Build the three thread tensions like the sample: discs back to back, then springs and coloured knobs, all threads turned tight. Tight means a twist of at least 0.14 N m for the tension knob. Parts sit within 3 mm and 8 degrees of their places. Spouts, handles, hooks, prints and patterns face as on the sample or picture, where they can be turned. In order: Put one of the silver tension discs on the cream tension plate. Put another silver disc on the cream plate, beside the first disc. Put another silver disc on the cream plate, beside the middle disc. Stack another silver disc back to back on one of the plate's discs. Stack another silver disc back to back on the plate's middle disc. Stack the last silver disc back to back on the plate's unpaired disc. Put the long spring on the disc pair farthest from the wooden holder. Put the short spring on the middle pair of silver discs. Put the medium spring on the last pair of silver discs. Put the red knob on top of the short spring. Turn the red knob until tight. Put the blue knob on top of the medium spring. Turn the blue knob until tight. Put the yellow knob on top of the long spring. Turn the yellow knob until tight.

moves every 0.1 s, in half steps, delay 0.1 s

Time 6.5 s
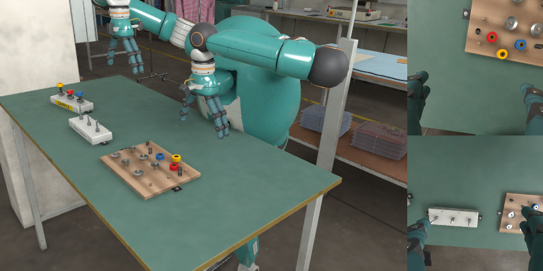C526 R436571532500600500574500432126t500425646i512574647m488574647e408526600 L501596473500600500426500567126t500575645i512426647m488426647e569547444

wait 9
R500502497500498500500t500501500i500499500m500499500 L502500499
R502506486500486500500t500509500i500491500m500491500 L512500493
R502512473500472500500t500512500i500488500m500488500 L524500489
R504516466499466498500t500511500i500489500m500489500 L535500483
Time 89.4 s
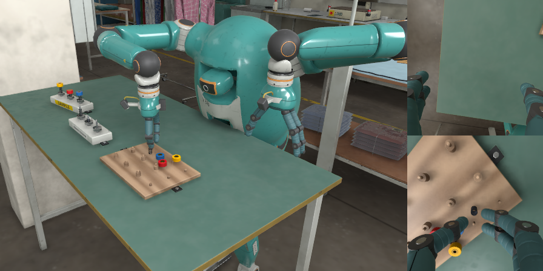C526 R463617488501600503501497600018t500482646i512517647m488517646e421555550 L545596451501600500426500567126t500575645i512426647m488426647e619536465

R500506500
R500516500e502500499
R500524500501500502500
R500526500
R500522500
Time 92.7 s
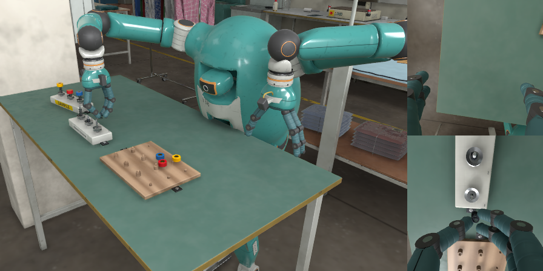C526 R418605514502600502571498571004t500489646i512511647m488508647e404547586 L545596451501600500426500567126t500575645i512426647m488426647e619536465

R485506509501514502500
hold
R500502500
R500502500500500500500
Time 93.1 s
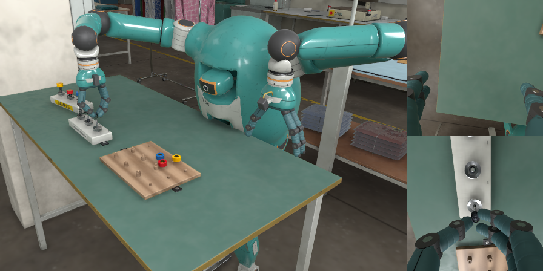C526 R415606516502600502577498564004t500489646i512511647m488508647e403547589 L546596451501600500426500567126t500575645i512426647m488426647e619536465

hold
R500502500
R501506502
R500508503
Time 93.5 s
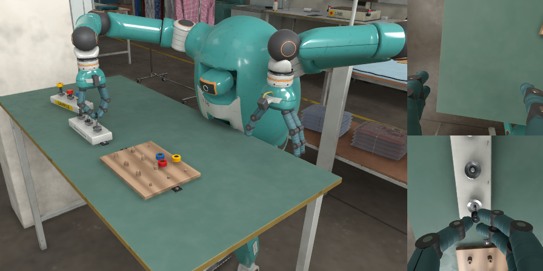C526 R414606516502600502577497564004t500489646i512511647m488508647e403547589 L545596451501600500426500567126t500575645i512426647m488426647e619536465

R498510501
R500510500
R502512499
R500518500
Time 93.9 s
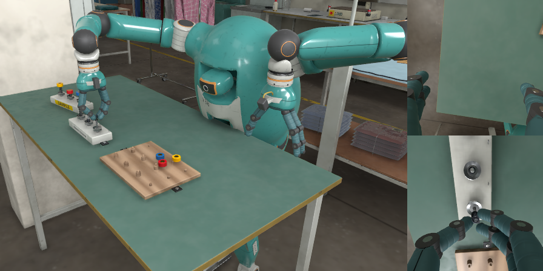C526 R414609516502600502577497564004t500489646i512511647m488508647e403548590 L545596451501600500426500567126t500575645i512426647m488426647e619536465

R500526500
R500528500
R500522500t500501500
R500514500i500499500
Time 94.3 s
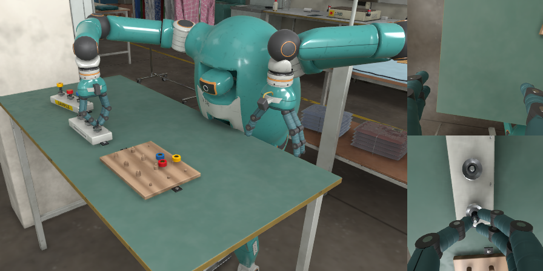C526 R414614516502600502577497564004t500489646i512511647m488508647e403550589 L545596451501600500426500567126t500575645i512426647m488426647e619536465

R500508500t500499500i500501500m500501500
Rt500498500i500502500m500503500
Rt500496500i500504500m500504500
Rt500495500i500505500m500505500
